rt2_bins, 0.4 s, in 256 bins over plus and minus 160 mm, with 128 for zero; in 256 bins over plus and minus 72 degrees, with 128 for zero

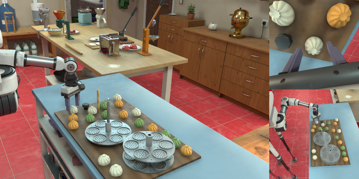R 627 249 49, 0 -1 -100, -92 -39 0, 60. Base. Camera 68 -922 706, 58 71 -40, 78 -62 4

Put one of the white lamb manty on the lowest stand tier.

0 128 128 120 128 128 128 153 128 128 128
